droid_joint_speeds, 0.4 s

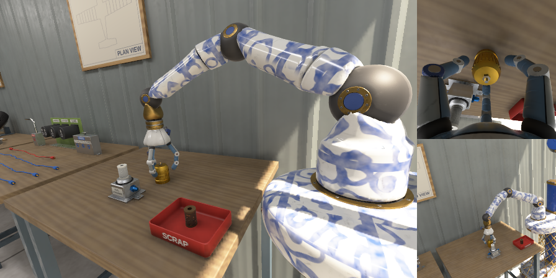R joints 27 58 38 73 -35 61 -150, 628 -55 902, -1 1 -100, -97 26 1, 73, tips 0 -43 147, 39 23 147, -39 22 147. Torso joints 572. Base. Camera 131 444 1171, 48 -84 -25, -87 -48 -8

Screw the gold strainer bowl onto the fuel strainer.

[-0.01, 0.03, -0.01, -0.01, -0.01, -0.02, 0.00, 0.60, 0.000, 0.014, 0.000, -0.013, -0.005, 0.000, 0.014, -0.008, 0.000, 0.000, 0.000, 0.000, 0.000]
